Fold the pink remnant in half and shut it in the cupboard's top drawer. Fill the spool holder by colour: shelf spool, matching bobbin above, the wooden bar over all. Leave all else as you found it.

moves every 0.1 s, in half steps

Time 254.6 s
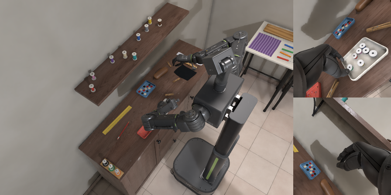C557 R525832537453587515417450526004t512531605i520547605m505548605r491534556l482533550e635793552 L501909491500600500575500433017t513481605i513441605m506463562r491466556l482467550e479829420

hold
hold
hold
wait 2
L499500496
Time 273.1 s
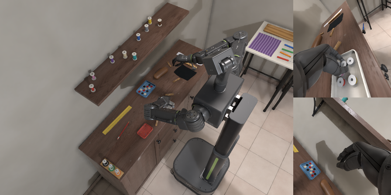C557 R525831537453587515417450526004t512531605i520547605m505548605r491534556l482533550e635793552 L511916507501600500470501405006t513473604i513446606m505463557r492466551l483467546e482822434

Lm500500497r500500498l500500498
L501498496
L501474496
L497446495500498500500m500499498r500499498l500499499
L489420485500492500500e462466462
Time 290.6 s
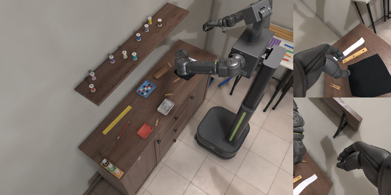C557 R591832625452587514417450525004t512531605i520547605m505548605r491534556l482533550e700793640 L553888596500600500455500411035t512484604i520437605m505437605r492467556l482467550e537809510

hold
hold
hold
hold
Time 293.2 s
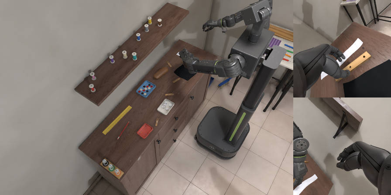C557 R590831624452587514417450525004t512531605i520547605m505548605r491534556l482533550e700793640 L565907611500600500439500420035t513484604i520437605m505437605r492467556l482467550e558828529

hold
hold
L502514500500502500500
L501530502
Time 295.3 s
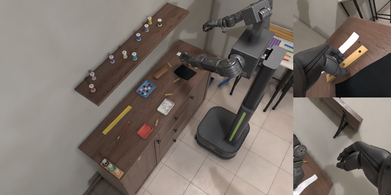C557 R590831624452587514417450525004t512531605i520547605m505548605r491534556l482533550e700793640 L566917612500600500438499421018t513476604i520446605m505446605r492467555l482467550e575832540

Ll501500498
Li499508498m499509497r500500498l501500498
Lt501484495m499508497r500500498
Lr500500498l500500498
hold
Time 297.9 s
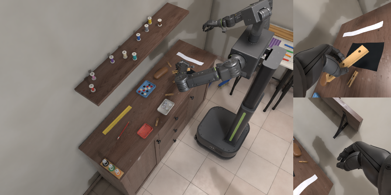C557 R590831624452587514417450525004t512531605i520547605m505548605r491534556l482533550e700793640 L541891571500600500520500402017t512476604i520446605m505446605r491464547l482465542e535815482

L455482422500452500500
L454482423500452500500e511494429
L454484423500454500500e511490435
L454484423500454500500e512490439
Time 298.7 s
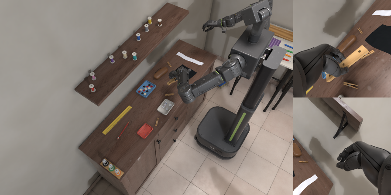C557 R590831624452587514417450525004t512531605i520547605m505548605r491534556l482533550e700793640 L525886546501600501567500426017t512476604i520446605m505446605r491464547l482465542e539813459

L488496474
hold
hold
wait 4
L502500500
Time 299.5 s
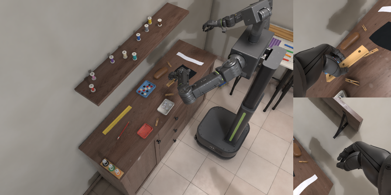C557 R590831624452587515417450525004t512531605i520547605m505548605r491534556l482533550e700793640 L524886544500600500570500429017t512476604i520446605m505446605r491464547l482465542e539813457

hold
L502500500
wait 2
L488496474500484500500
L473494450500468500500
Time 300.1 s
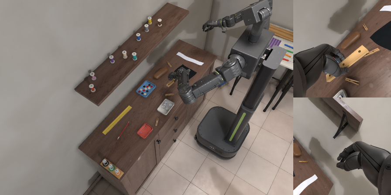C557 R590831624452587514417450525004t512531605i520547605m505548605r491534556l482533550e700793640 L523886543500600500573500432017t512476604i520446605m505446605r491464547l482465542e539813457

L460492433500458500500
L457492428500454500500
L456492426500454500500
L456494426500454500500
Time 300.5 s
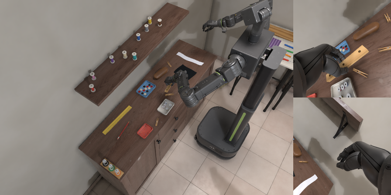C557 R590831624452587515417450525004t512531605i520547605m505548605r491534556l482533550e700793640 L515884531500600501589500454017t512476604i520446605m505446605r491464547l482465542e542811451

L457496428500454500500
L457498428498452500500
L457498430498452500500e504482484
L457498428500454500500e505486487
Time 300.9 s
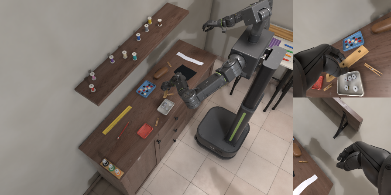C557 R590831624452587515417450525004t512531605i520547605m505548605r491534556l482533550e700793640 L508884519501600500598499480017t512476604i520446605m505446605r491464547l482465542e543809446

L457500430500454502500e505488487
L457500430500454502500
L459500431500452502500
L459500431500452500500
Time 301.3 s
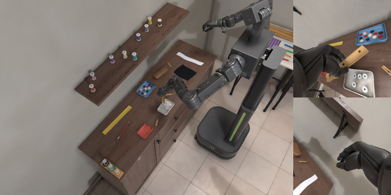C557 R590831624452587515417450525004t512531605i520547605m505548605r491534556l482533550e700793640 L500884507500600501600500507017t512476604i520446605m505446605r491464547l482465542e544807444

L459502431498454500500t500484496
L459502431498454500500
L459502431498454500500
L459500431500452500500
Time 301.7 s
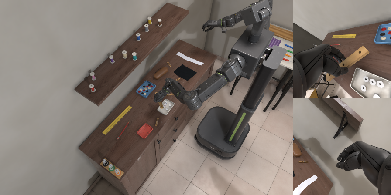C557 R590831624452587515417450525004t512531605i520547605m505548605r491534556l482533550e700793640 L493885496501600500594499534017t511476605i520446605m505446605r491464547l482465542e545806443

L457500430500454502500
L457502428500454502500
L454506425500454500500
L453512421500452500500
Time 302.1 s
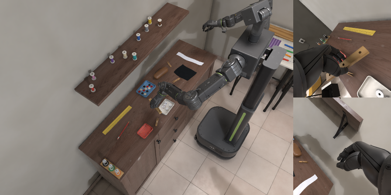C557 R590831624452587515417450525004t512531605i520547605m505548605r491534556l482533550e700793640 L485886483501600501581499558017t511476605i520446605m505446605r491464547l482465542e545806443

L449520412498454500500t502483495e490508518
L445526409498456501500
L450524416498464501500
L460522433500472502500
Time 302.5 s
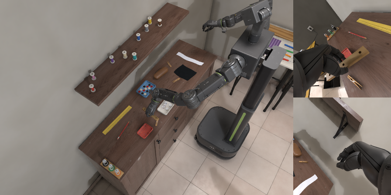C557 R590831624453587515417450525004t512531605i520547605m505548605r491534556l482533550e700793640 L475890469501600500565499576017t511476605i520446605m505446605r491464547l482465542e543808446

L477512458500482502500
L490506479
hold
hold
L502498500t503483495
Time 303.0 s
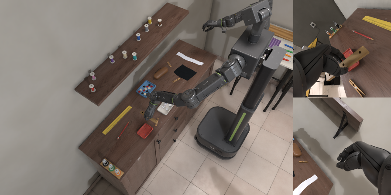C557 R590831624452587515417450525004t512531605i520547605m505548605r491534556l482533550e700793640 L473892465500600501560499580017t511476605i520446605m505446605r491464547l482465542e543810448

hold
hold
hold
L501498502
hold
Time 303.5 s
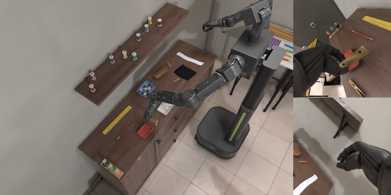C557 R590831624452587515417450525004t512531605i520547605m505548605r491534556l482533550e700793640 L473892465500600500560500580017t512476605i520446605m505446605r491464547l482465542e543810448

hold
hold
hold
B500504500
B500511500
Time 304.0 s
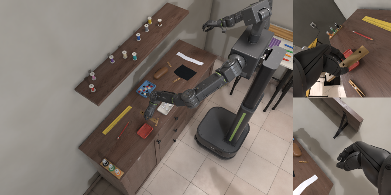C557 R590832623452587514417450525004t512531605i520547605m505548605r491534556l482533550e699793640 L473891465500600500560500580017t512476605i520446605m505446605r491464547l482465542e542810447

B500519500
L497502493 B500527500
B500535500
B500541500
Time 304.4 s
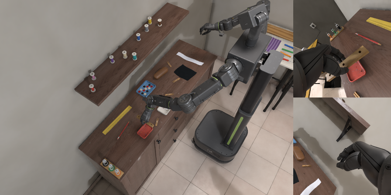C557 R582831613452587514417450525004t512531605i520547605m505548605r491534556l482533550e693793631 L465891455500600500560500580017t512476605i520446605m505446605r491464547l482465542e536810439

B501547500
B501552499
B500557499
B500560500
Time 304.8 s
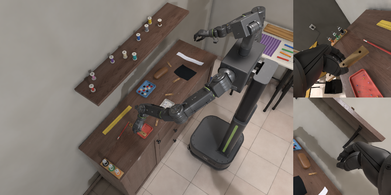C557 R568832595452587514417450525004t512531605i520547605m505548605r491534556l482533550e680793613 L451891437500600500560500580017t512476605i520446605m505446605r491464547l482465542e522810421

B500563500
B501564500
B501565500
B500564500
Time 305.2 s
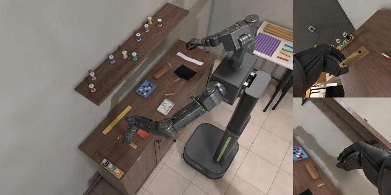C557 R551831572453587515417450525004t512531605i520547605m505548605r491534556l482533550e663793591 L434892414500600500560500580017t512476605i520446605m505446605r491464547l482465542e506810399

B500562499
B500559499
B501556500
B500552500
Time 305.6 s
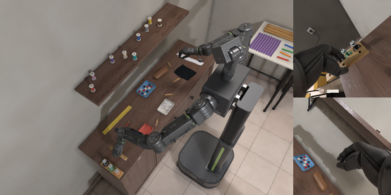C557 R536831552453587515417450525004t512531605i520547605m505548605r491534556l482533550e648793571 L419892394500600501560499580017t512476605i520446605m505446605r491464547l482465542e490810379

B500546500
B500540500
B501533500
B500526500
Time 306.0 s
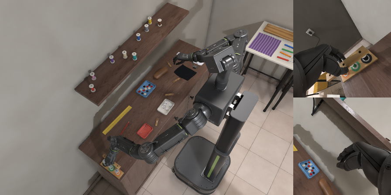C557 R526831539453587515417450525004t512531605i520547605m505548605r491534556l482533550e637793556 L408892381500600501560499580017t512476605i520446605m505446605r491464547l482465542e479810365

B500518500
B500510500
hold
hold
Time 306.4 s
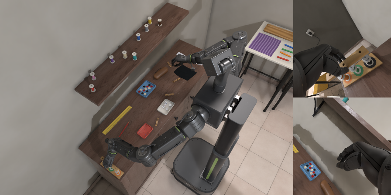C557 R524831536453587515417450525004t512531605i520547605m505548605r491534556l482533550e634793552 L406892378500600500560499580017t512476605i520446605m505446605r491464547l482465542e476810361

hold
hold
hold
L497508495
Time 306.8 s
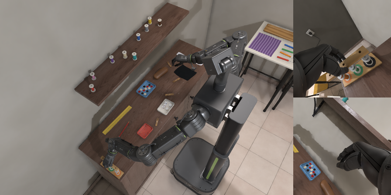C557 R524831536453587515417450525004t512531605i520547605m505548605r491534556l482533550e634793552 L406892379500600500560500580017t512476605i520446605m505446605r491464547l482465542e476810361

L496516493502498500500
L497520495t503483494m500508497
L500520498
L502522499
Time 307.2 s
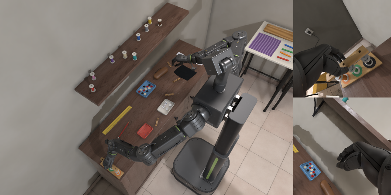C557 R524831536453587515417450525004t512531605i520547605m505548605r491534556l482533550e634793552 L406895378500600501560499580017t513476604i520446605m505446605r491464547l482465542e476812362

L502524499
L502526499
L502524500
L502518499
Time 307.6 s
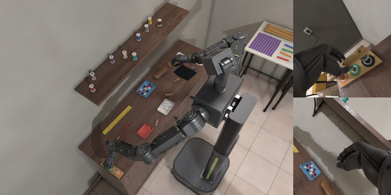C557 R524831536453587515417450525004t512531605i520547605m505548605r491534556l482533550e634793552 L406900378500600501560499580017t512476604i520446605m505446605r491464547l482465542e476814364

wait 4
Lt501491498i499504499m500504499
Lt500499500i500500501m500501500
Lt500501500i500499500m500499500
Lt500501500i500498500m500498500
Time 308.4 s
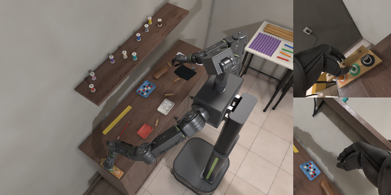C557 R524831536453587515417450525004t512531605i520547605m505548605r491534556l482533550e634793552 L406901378500600501560499580020t512478605i520445606m505445605r491464547l482465542e476815365

Lt500502500i500498500m500498500
Lt500502500i500497500m500497500
Lt500508500i500493500m500493500r500500501l500501503
Lt500507500r500502505
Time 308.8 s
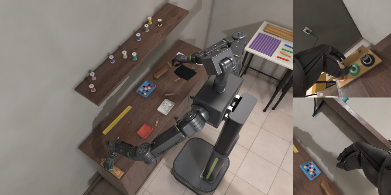C557 R524831536453587515417450525004t512531605i520547605m505548605r491534556l482533550e634793552 L406901378500600501560499580030t512482605i520440606m505440605r491465548l482466544e476815365

Lm500495500l501502505
Lt500502500r500501503l500501503
Lr500500502
Lr500500502l500500501
Ll501500501
Lr500500502l501500501
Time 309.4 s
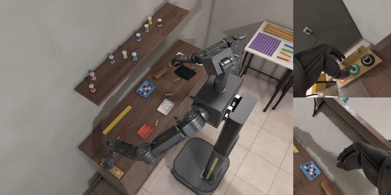C557 R524831536453587515417450525004t512531605i520547605m505548605r491534556l482533550e634793552 L406901378500600501560499580036t512485605i520437606m505436605r491466554l482467548e476815365

Ll501500501
Lr500500502l500500502
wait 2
Rt500495500i500505500m500504500 L502470500
Rt500489500i500511500m500510500 L503442503498502501500
Rt500484499i500515500m500515500 L520426513495510503500
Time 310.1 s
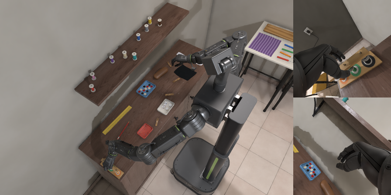C557 R524831536453587515417450525012t512527605i520552605m505552605r491534556l482533550e634793552 L406897378500600501560499580036t512485605i520437606m505436605r491466556l482467550e476813363

Rt500486499i500514500m500514500 L539430526492520506500
L557444538491530510500
L568458545491536512500
L575468548491538512500
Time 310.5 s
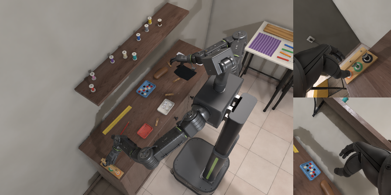C557 R524831536452587515417450525039t512514604i520565605m506566605r491534556l482533550e634793552 L413887383494600496571507570036t512485605i520437606m505436605r491466556l482467550e479806355

L576472551491538512500
L576472551491540512500
L574472550491540512500
L574472550491540512500
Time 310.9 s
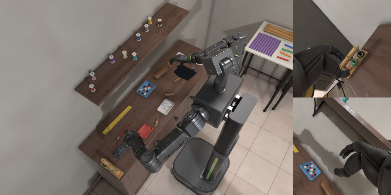C557 R524831536453587515417450525040t512513604i520566605m506566605r491534556l482533550e634793552 L425882391485599493584516552036t512485605i520437606m505436605r491466556l482467550e482803349

L575474548493538513500
L568478545493534511500
L555482536494530509500
L536488523
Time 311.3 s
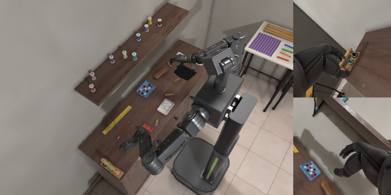C557 R524831536452587515417450525040t512513604i520566605m506566605r491534556l482533550e634793552 L436878399477597492591524533036t512485605i520437606m505436605r491466556l482467550e484802347

hold
hold
hold
hold
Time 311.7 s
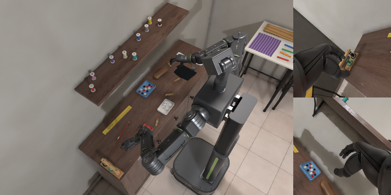C557 R524831536453587515417450525040t512513604i520566605m506566605r491534556l482533550e634793553 L438877400476597492592526529036t512485605i520437606m505436605r491466556l482467550e484801347

hold
hold
hold
hold
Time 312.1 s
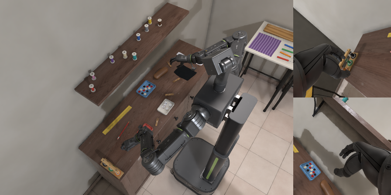C557 R524831536452587515417450525040t512513604i520566605m506566605r491534556l482533550e634793553 L438877400476597492592525529036t512485605i520437606m505436605r491466556l482467550e484801347

hold
hold
hold
hold
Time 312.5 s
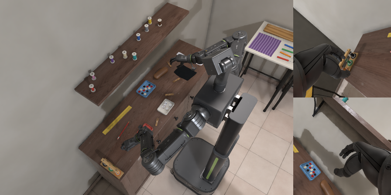C557 R524831536453587515417450525040t512513604i520566605m506566605r491534556l482533550e634793552 L438877400476597492592525529036t512485605i520437606m505436605r491466556l482467550e484801347

done
